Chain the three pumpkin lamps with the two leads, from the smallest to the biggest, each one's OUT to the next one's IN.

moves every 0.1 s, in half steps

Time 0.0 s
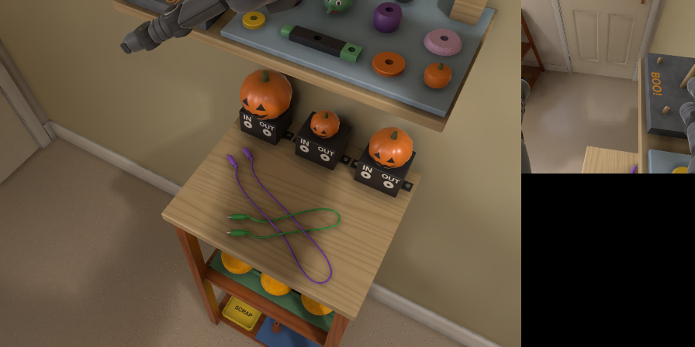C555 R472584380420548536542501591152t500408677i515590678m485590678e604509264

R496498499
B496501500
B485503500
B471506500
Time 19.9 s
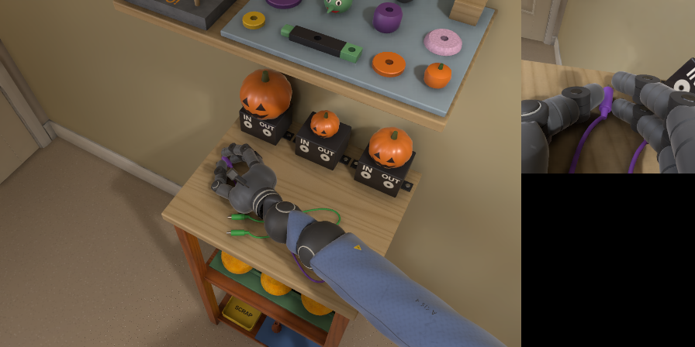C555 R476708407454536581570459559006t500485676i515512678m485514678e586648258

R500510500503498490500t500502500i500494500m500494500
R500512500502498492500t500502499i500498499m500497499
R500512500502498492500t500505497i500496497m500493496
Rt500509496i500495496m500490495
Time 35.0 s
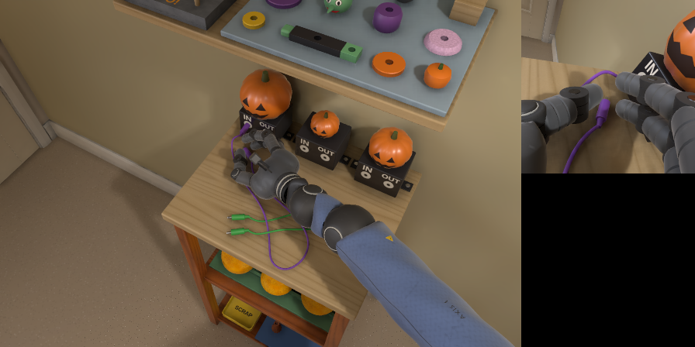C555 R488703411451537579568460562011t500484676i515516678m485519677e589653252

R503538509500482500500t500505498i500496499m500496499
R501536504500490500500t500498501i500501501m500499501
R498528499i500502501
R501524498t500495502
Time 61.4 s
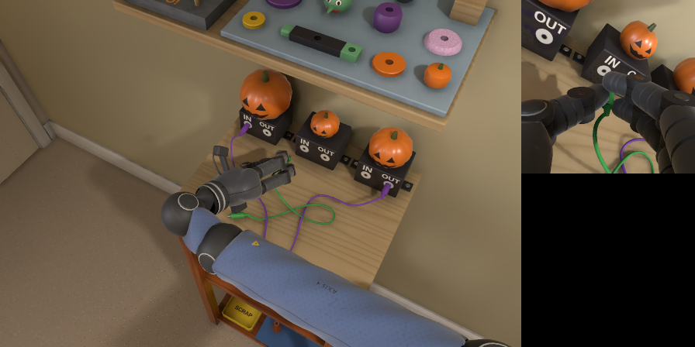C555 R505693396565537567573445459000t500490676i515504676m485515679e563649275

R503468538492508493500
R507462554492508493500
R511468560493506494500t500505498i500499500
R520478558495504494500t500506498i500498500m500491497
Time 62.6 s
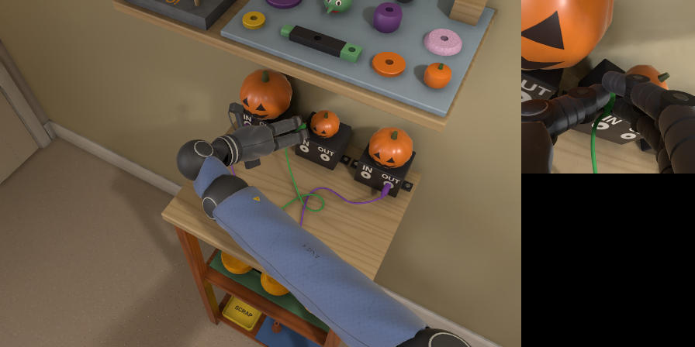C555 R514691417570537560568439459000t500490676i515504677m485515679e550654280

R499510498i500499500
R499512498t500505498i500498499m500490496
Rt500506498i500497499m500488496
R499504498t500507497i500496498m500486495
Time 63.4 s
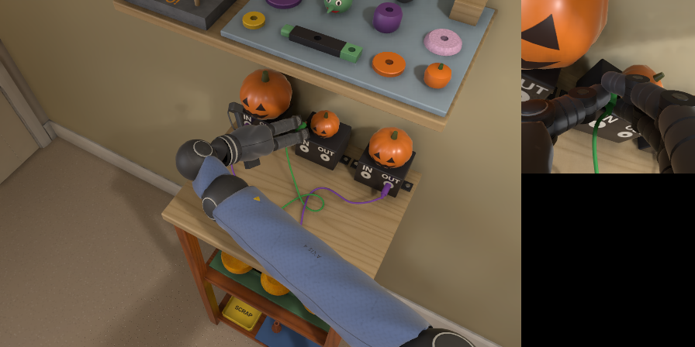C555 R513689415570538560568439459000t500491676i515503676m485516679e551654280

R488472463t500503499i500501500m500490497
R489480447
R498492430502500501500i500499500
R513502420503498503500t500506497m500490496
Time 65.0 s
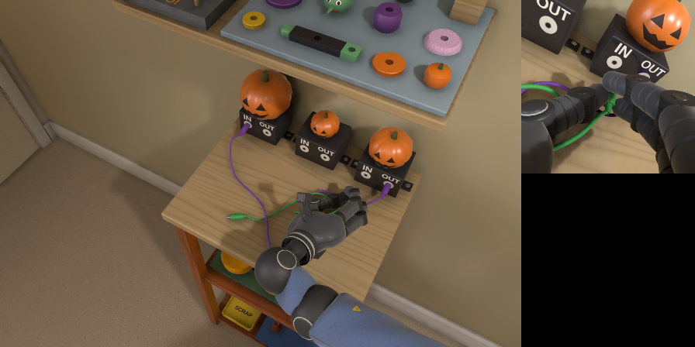C555 R540701376556536574580454461000t500490677i515503677m485515680e596645249

hold
hold
R506498514t500507497i500498499m500490496
R514498529500498500500t500510495i500496497m500487495e501536482
R516500530t500513494i500494497m500485494
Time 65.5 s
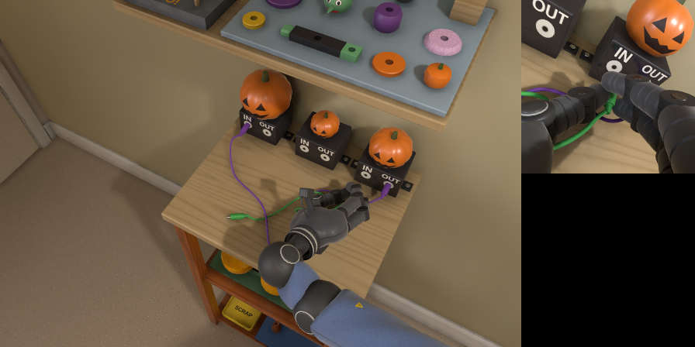C555 R542701380556536574580454462000t500490676i515503677m485515680e596648247

R515498527500498500500t500515493i500492496m500483493
R512498522t500517492i500491496m500481492
R509496517t500514493i500493497m500483493
R503494509t500510496i500496499m500486495
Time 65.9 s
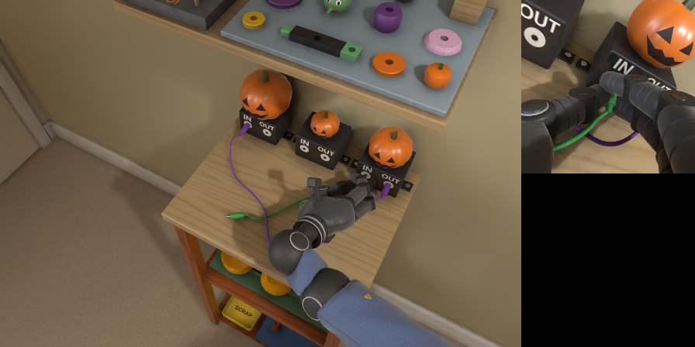C555 R545701385556537575581454462000t500491676i515501676m485515680e595653245

R500498506
R501498504i500496498
R501496504t500511495
R501496504
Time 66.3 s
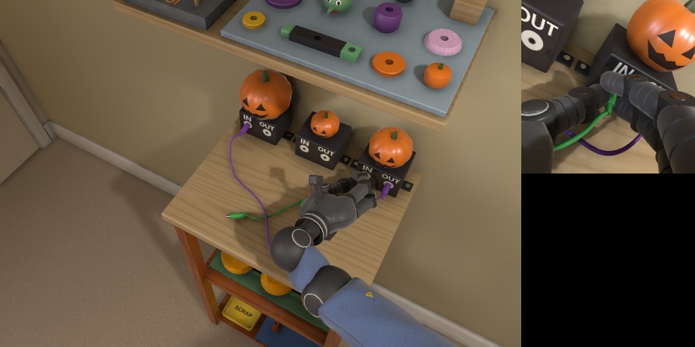C555 R546701386556536575581454463000t500491676i515502676m485515680e595654245

R501496504t500512494i500495497m500485494
R501496504t500514493i500493496m500483493
R502496507t500517492i500491496m500481492
R502498507t500519491i500490495m500479491
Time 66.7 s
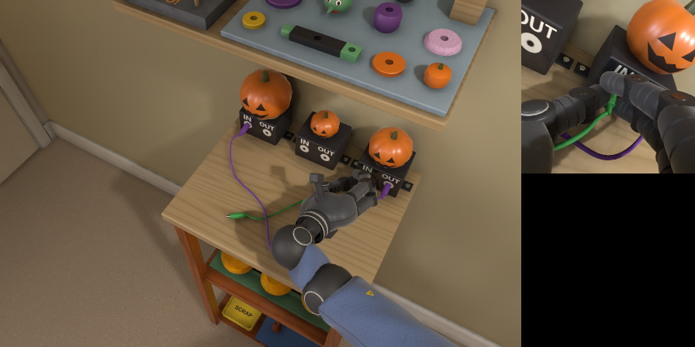C555 R546701387556537575581454463000t500491676i515501676m485515679e594655245

R502498507t500521489i500488494m500477490
Rt500523488i500486493m500475489
hold
Ri500487493
hold
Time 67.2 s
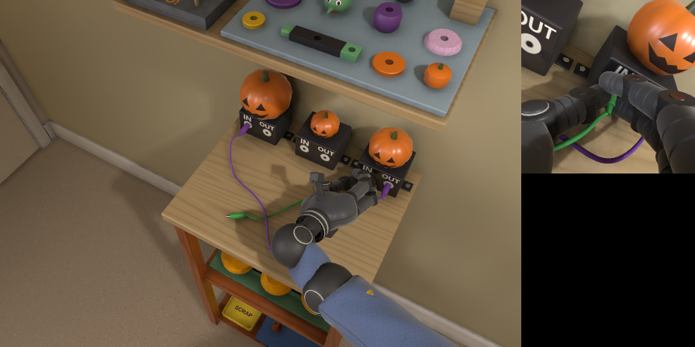C555 R546701388556537575581454463000t500492676i515500676m485515679e594655245

hold
R502496507
R505496510
R505498510
R503498509
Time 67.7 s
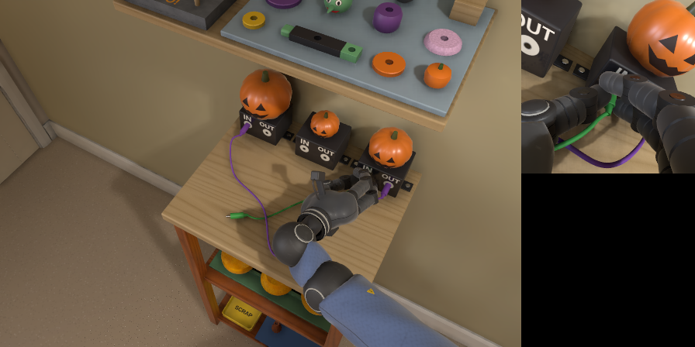C555 R547701388556537575581454463000t500492676i515500676m485515679e594656245

hold
R505498512
hold
R505498512502498499500
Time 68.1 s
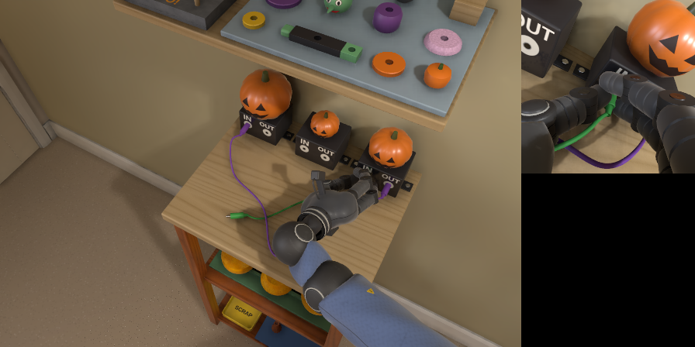C555 R547701388556537574580454462000t500492675i515500676m485515679e593656245

R507498512
hold
hold
R503498509t500518491i500490495m500479492
R503498505t500514494i500494497m500482494
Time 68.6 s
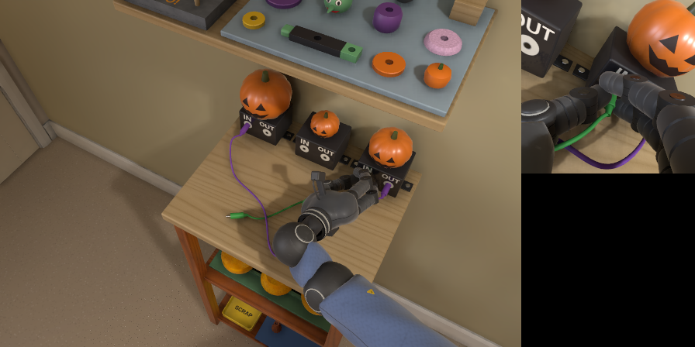C555 R547701388556536575581454463000t500492675i515501676m485515679e594656245

R501498502t500511495i500496498m500485494
R500498500t500509496i500497499m500486495
R498498499t500507497i500498499m500487496
R499498498t500506497i500499499m500488496
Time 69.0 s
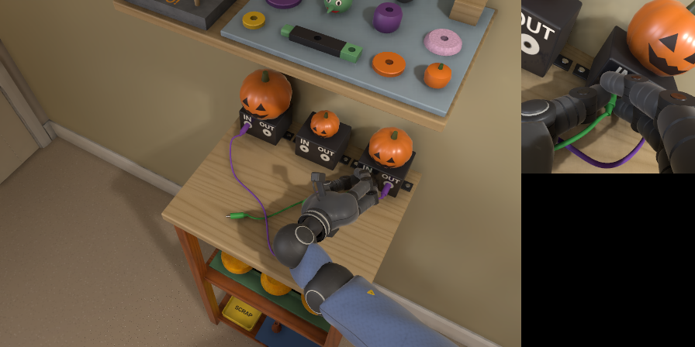C555 R547701388555536575581454463000t500491676i515502676m485516680e594655245

Rm500489496
R498498499t500505498i500499500
Rm500490496
Ri500499500
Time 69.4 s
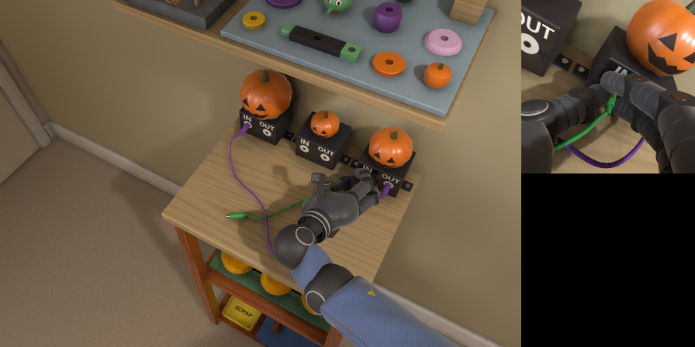C555 R547701388555536575581454463000t500491676i515502677m485516680e594654245

Rt500505498i500500499m500490497
R498496499t500499499i500506500m500495497
R496492499t500490500i500516501m500504498
R493486496t500484501i500520502m500509499
R490476493t500484501i500518502m500510499
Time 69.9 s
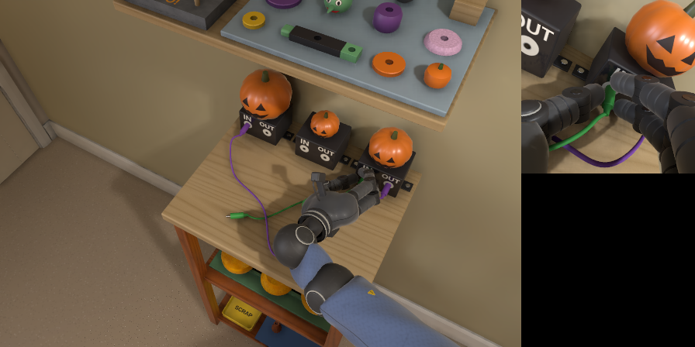C555 R547700388555536575581454463012t500482676i515515677m485518678e594654245

R485462487t500490500
R479454481500496500500t500496500
R473464479500482500500m500501500
R469478478500470500500
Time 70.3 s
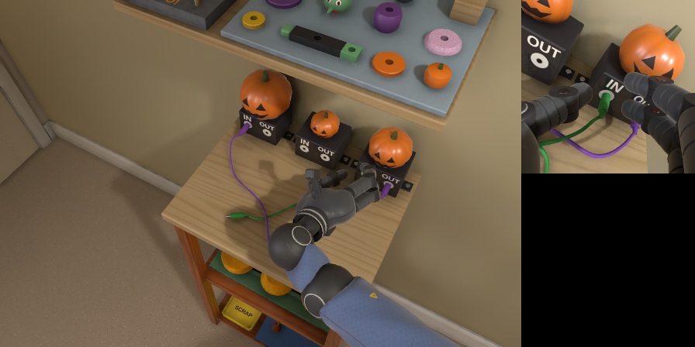C555 R542692384550536578583454468030t500473677i515525678m485526678e597654241

R470486481499464502500e529552423
R472488483501462502500e528548421
R471490485501462502500e526536428
R469494486501462502500
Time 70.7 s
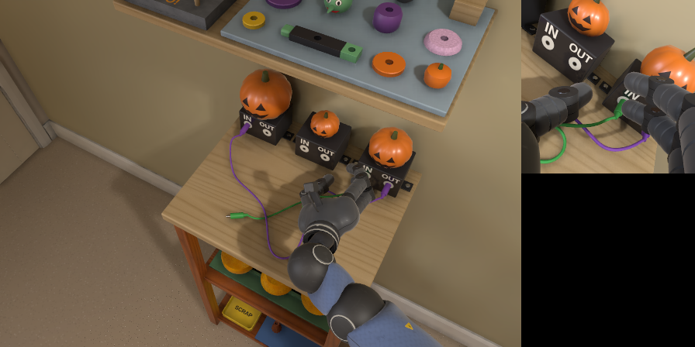C555 R535690381527537589589455491031t500472677i515525678m485525678e603662226

R471494485501462502500
R473494486501462502500
R472496488499462502500
R472496488499462502500e529472471
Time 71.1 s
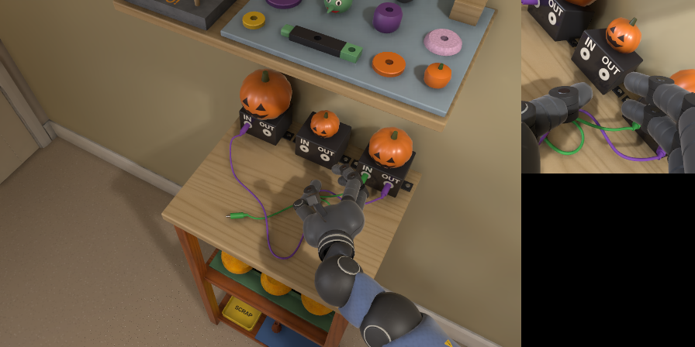C555 R529689379502536593588456515031t500473677i515525678m485525678e608662217

R472494488499462502500e528468477
R474494488499462502500e523472480
R472496490499462502500e519474487
R474496490498462501500
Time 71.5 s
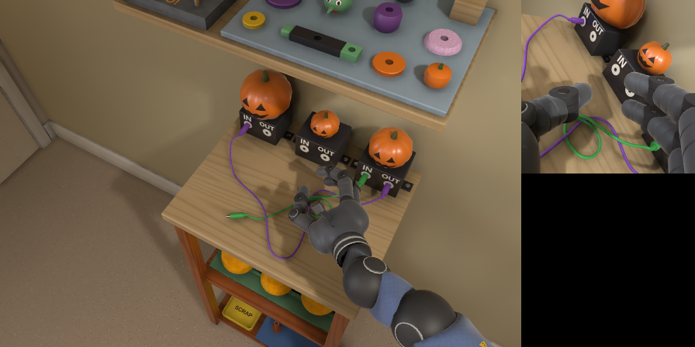C555 R522689376476536590581456539031t500473677i515525678m485525678e613656213

R473498492498462501500
R474498490499462502500
R474498490499462502500
R473498492498462501500
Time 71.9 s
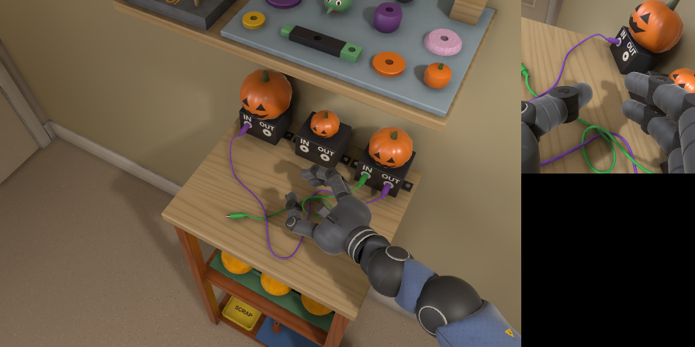C555 R516689374452537580567457560031t500473677i515525678m485525678e615652213

R473500492498462501500e499476525
R471502491498462501500e496476528
R471502491498464499500e490482534
R471502493500464500500e486484540
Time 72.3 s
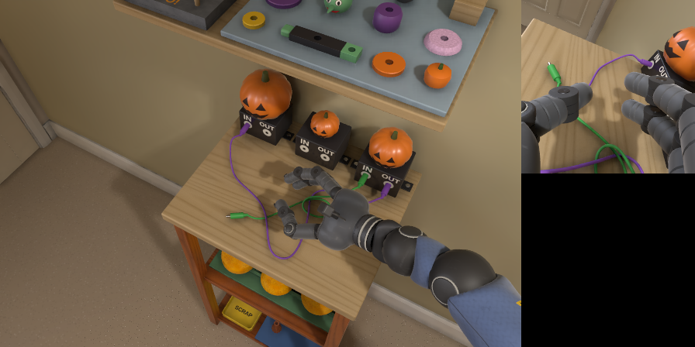C555 R509689372432537563548458577031t500473677i515525678m485525678e614647219

R471504493499462502500
R471506493498462499500
R469508493498464499500
R469508493498464499500
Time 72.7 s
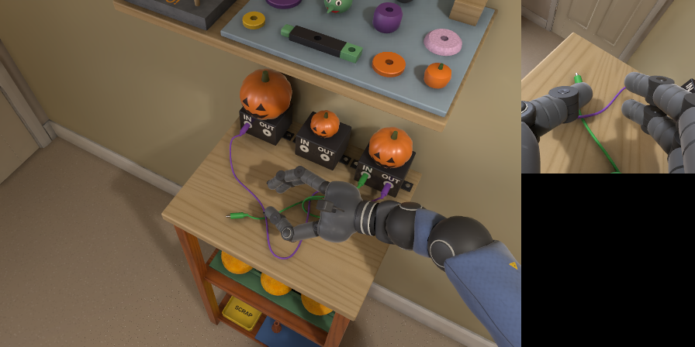C555 R503691370417537541525459588031t500473677i515525678m485525678e610644230

R469512491498464499500
R469512493500464500500
R471514493500468500500
R476512495499474498500
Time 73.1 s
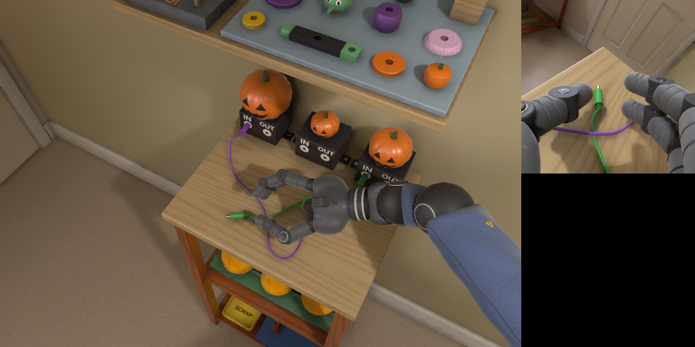C555 R497695368409537518502459591031t500473677i515525678m485525678e602639243

R481508494499480498500
R485506495500486500500
R492504498500492500500
hold
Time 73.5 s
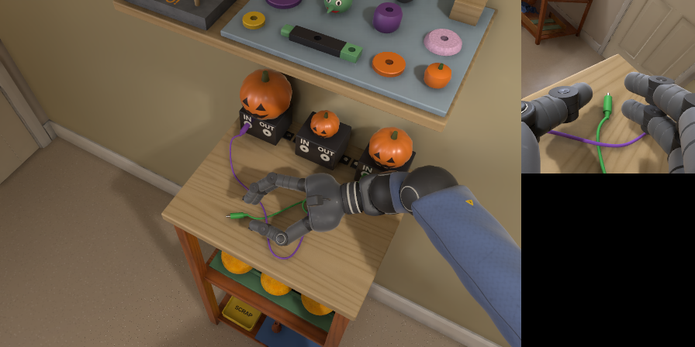C555 R494697367407537508492459591031t500473677i515525678m485525678e598635251

hold
hold
R496498499t500504500i500495500m500496500
R486506504t500505500i500494500
R476514512501498498500t500505500i500494500m500496500
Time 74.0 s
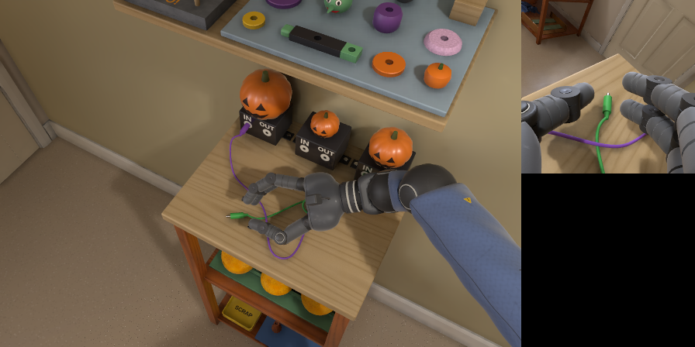C555 R493698368407537508491460591025t500475677i515522678m485523678e597636252

R470520516t500505500i500495500m500496500
R470524518t500505500m500496500
R475526513t500502499i500497499m500499500
R481524507t500509497i500492497m500493498
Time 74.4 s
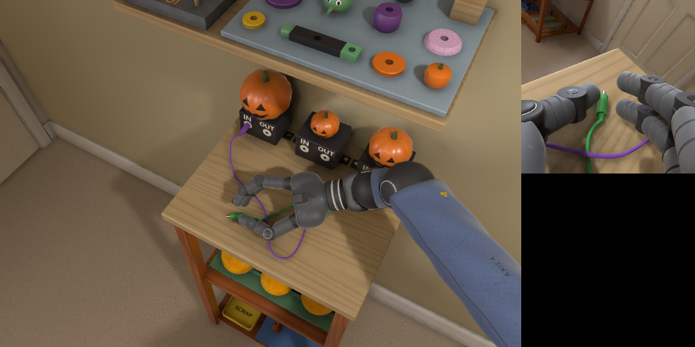C555 R487703372408538507490460591015t500481676i515518678m485519678e591638257

R491524503500500500500t500502499i500498499m500499500
R494524500t500507498i500495498m500495498
R496520501t500496502i500504501m500501501
R496512499
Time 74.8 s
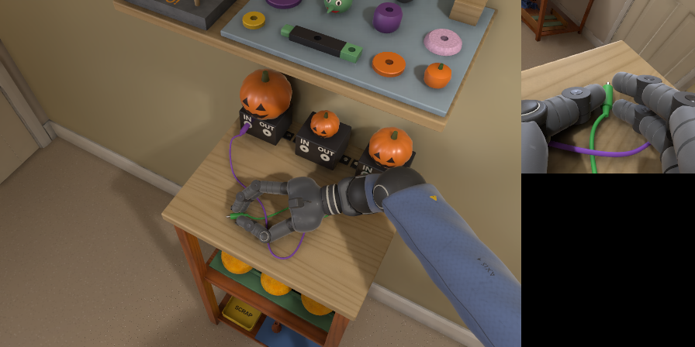C555 R486709373407537506490460591006t500486675i515513676m485515677e589641259

R496510499501500498500
Rt500495502
Rt500494503
Rt500493503
Rt500492503
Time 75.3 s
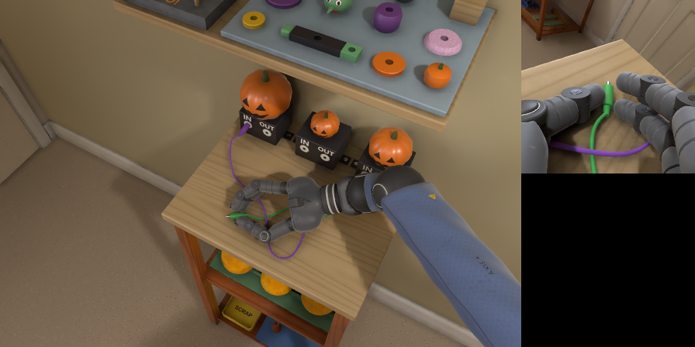C555 R486709373408538506490460591009t500485675i515517677m485517678e588640259

hold
Rt500491504m500500501
R497510497t500490504
Rt500498502i500497500m500496500
R497510497504498499500t500502501m500494499
R497510497506498500500t500503501i500496500m500494499
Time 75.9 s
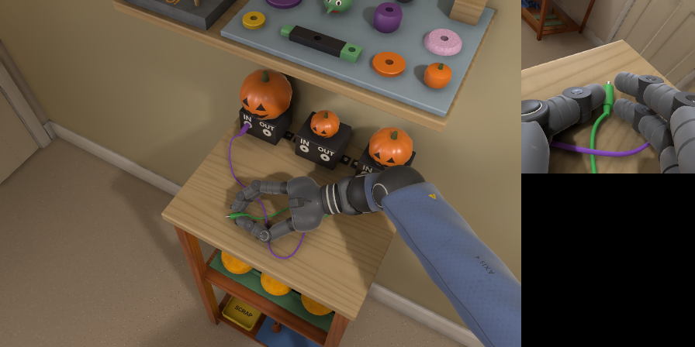C555 R486709373408538506489459591007t500486676i515515678m485517679e588640259

R496510499506498500500t500503501i500496501m500493499
R497508497509498498500t500504500m500493499
R496508499509498498500t500499500i500496500m500497499
R496510499508496500500t500498500i500494500
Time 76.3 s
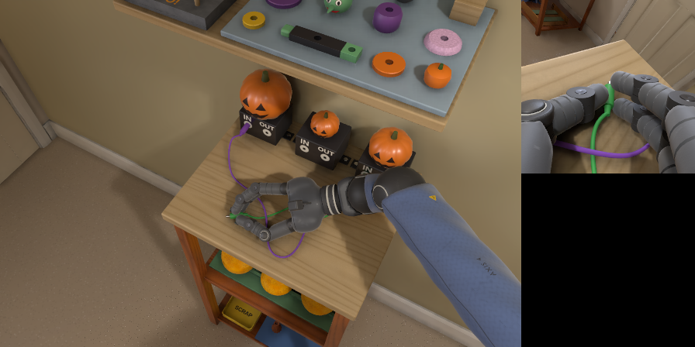C555 R486709372408538506487455589002t500489676i515511678m485516679e589640259

R496508499
Ri500495500m500498499
Rt500499501i500499500m500497499
Rt500503499i500497498m500494498
Rt500507497i500494497m500490496
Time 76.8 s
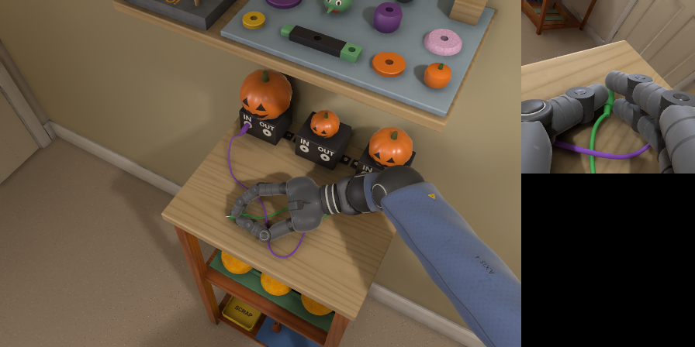C555 R486709372408539506486455588000t500489676i515506678m485516679e588639259

Rt500510495i500492496m500488495
R498506499t500510496
R498500499
R498490499503500503500
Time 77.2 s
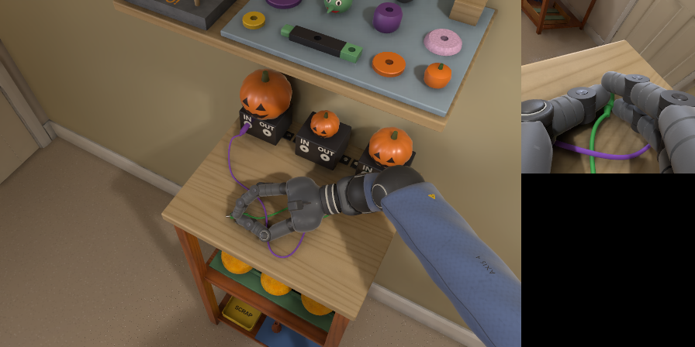C555 R486709372408539506486455588000t500491675i515503676m485515679e589639259

R498474499503504503500
R500460500504508501500
R502454501502516501500t500505498i500498499m500491497
R505452504502524501500t500502499i500501500m500494498
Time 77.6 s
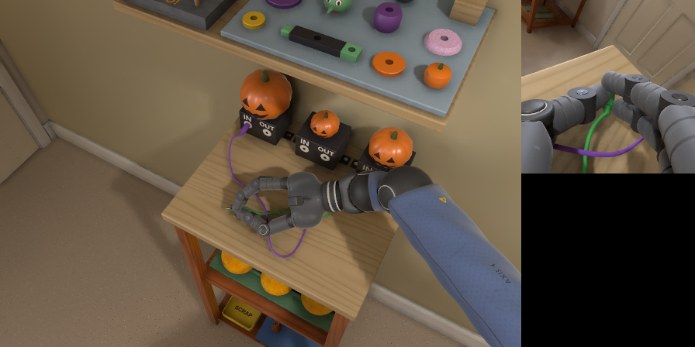C555 R487702373409538513493454588000t500491675i515503676m485515678e594640254

R507460504502530501500t500503499i500499500m500493498
R509470505502534501500i500499500
R508478507502536501500t500505498i500498499m500492497e532534441
R507484506504536501500t500506497i500497498m500492497e526532447
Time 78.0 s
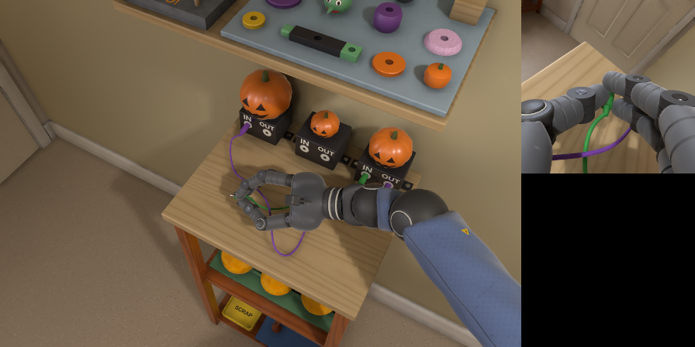C555 R489695375415538535515453587000t500490676i515503677m485514679e601646241

R507488506502536501500t500505498i500498499m500493497
R507490506502536501500t500506497i500498499m500492497
R504494507502536501500t500505498m500493497
R506496508502536501500t500506498m500492497
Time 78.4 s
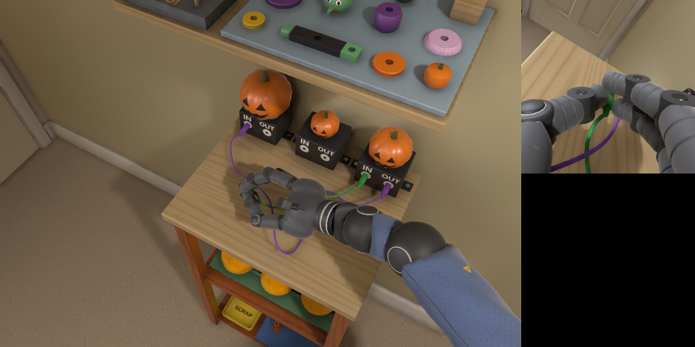C555 R491693378427538557537452579000t500490675i515503676m485514679e605653232

R505498506502538499500t500505498m500493497
R504496507502538499500t500506498m500492497e500526479
R504498507502536499500t500507497i500497499m500491497
R504498507502536499500t500508496i500496498m500490496
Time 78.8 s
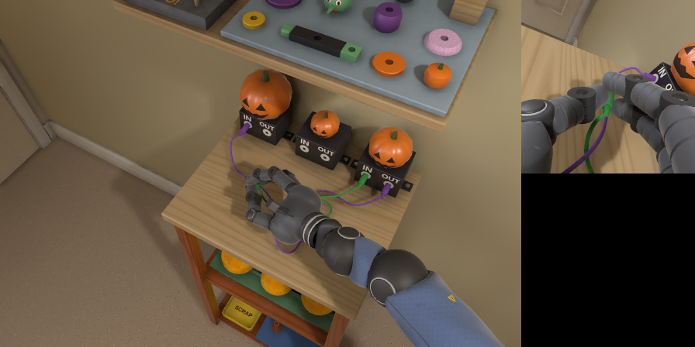C555 R493693380446537576557451565000t500490676i515503676m485514679e605659227

R504500507501536498500t500509496i500495498m500489496
R503498509501536498500
R502498509502536499500e478526510
R503498511502536499500e473528515
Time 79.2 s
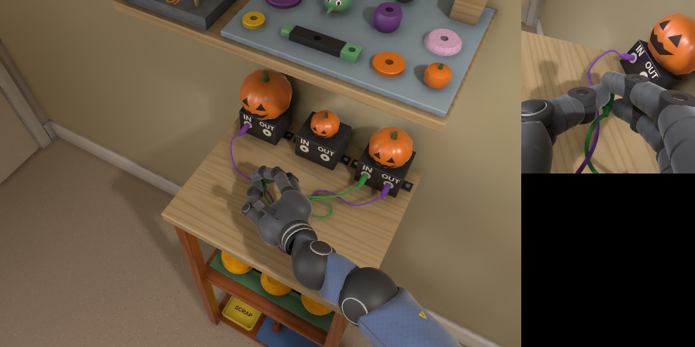C555 R496693382469537587573450547000t500490675i515502676m485514679e601665228

R503500511501536498500e467532519
R501502511501536498500e462534524
R503500511501536496500e458530527
R503498511501536496500e456524535
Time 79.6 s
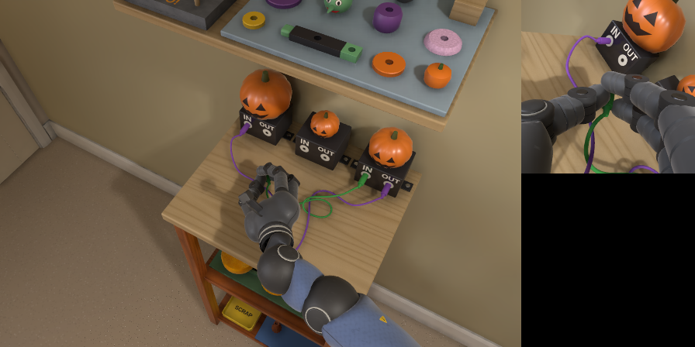C555 R498693385494537593582449526000t500490675i515502676m485514679e593671232

R502500513501538498500e455512545
R502502513501538498500
R502500513501536496500
R502498515501536496500
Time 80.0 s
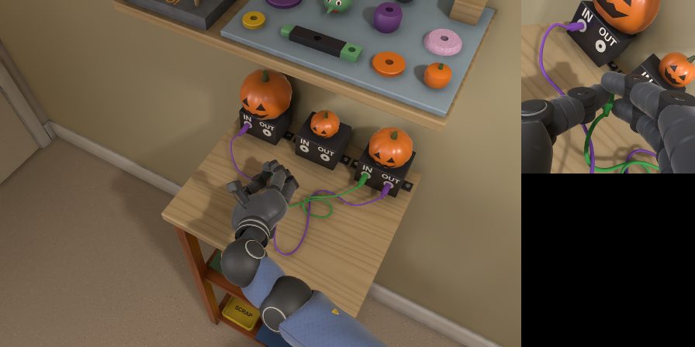C555 R500694388519537591586449503000t500490675i515502676m485514679e585671244

R502498515501538496500
R502500515499538496500
R504498516499538498500
R506496516499536498500
